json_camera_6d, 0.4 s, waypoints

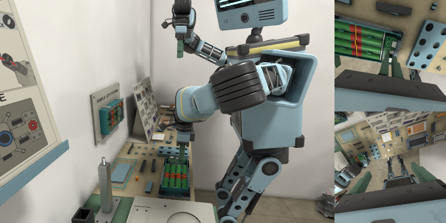R 63 -270 881, -3 95 31, 14 -30 94, 110. L 59 183 758, -4 95 31, 10 -31 95, 9. Base. Camera 458, 3 -95 -31
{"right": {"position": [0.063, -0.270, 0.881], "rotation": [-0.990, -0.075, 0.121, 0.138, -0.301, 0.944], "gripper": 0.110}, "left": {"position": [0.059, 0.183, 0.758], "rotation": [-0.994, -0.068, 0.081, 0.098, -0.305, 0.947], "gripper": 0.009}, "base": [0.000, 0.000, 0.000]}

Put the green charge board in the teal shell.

{"right": {"position": [0.062, -0.270, 0.881], "rotation": [-0.990, -0.074, 0.121, 0.138, -0.301, 0.944], "gripper": 0.110}, "left": {"position": [0.058, 0.197, 0.762], "rotation": [-0.995, -0.065, 0.072, 0.089, -0.306, 0.948], "gripper": 0.000}, "base": [0.000, 0.000, 0.000]}
